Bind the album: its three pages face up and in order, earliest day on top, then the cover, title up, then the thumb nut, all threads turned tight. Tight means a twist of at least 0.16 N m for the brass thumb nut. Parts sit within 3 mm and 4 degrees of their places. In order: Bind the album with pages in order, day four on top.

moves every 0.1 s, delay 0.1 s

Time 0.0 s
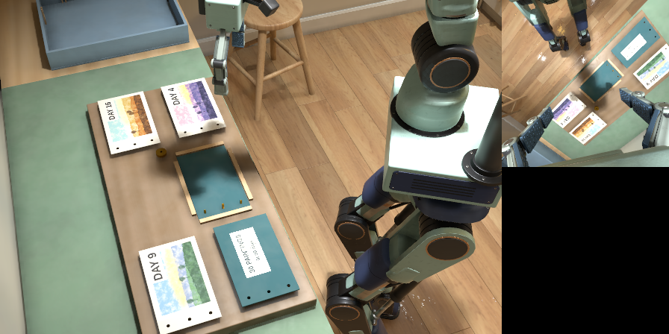C549 R491685484500600500479500402138e573584477

hold
R498502501500501500500
R495504502500502500500
R487511505500506500500
R477520509500511500500
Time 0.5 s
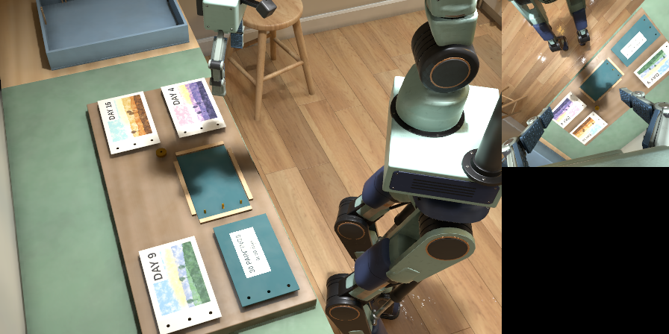C549 R488687485500600500475500403138e570585478

R467529513500516500500
R461535515500519500500
R459537516500520500500
R458537516500520501500
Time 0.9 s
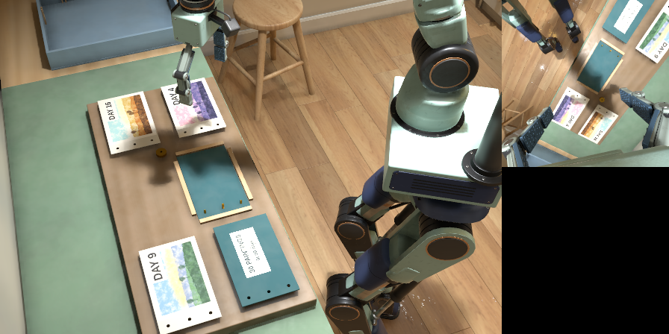C549 R473701491501600500450501413138e550593479

R459536517500520501500
R458537517500520501500
R458536517501520501500
R458537517501521502500
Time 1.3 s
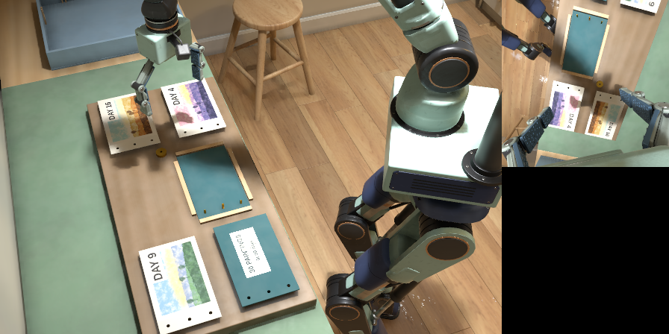C549 R455717498502600500427501432138e530607481

R458537516500520502500
R458537517500520502500
R461537515500519501500
R465538513500517501500
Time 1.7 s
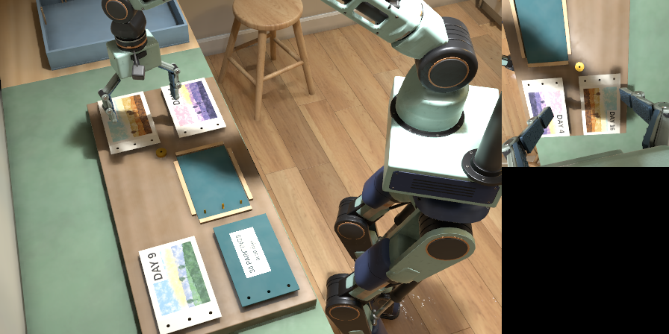C549 R437733505501600500410501457138e514627484

R473532510500512502500
R485519506500507502500
R493506502
R497501501
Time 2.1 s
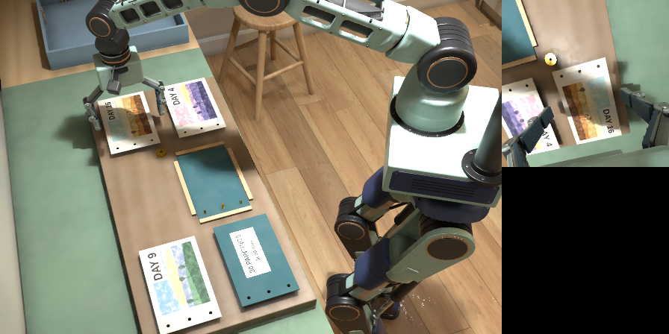C549 R430742508501600499405501469138e508640486

hold
hold
hold
R499504500
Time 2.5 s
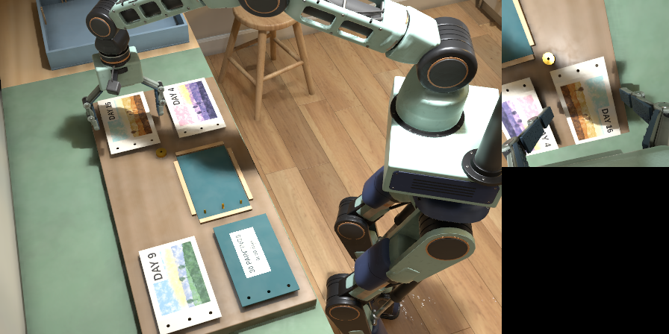C549 R429742509500600500405500468138e508640486

R498508501501500500500
R498510501
R499509500
hold
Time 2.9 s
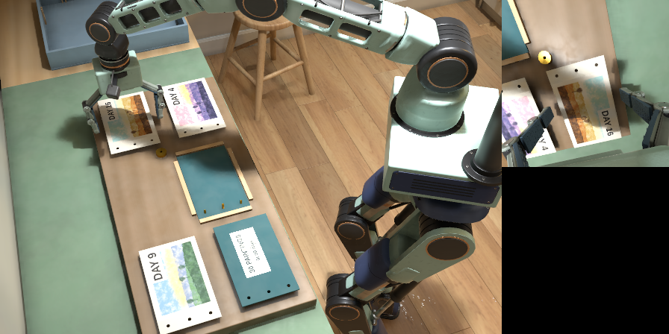C549 R429746509500600500405500468138e507643486

hold
R500500500500500500474
hold
hold
